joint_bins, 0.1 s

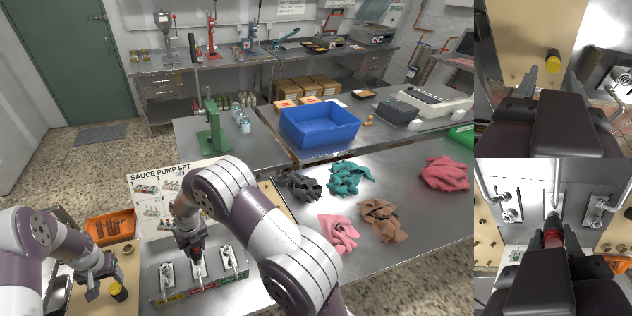R joints -29 31 29 88 0 33 -166, 417 9 988, -1 -1 -100, -27 96 0, 41. L joints 16 19 52 86 0 24 -15, 404 286 952, 1 0 -100, 2 -100 0, 58. Torso joints 814. Base. Camera 24 -22 1700, 73 -21 -65, -28 -96 0

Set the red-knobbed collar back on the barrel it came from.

128 130 129 127 128 126 128 96 128 128 128 128 128 128 128 158 128 128 128 128
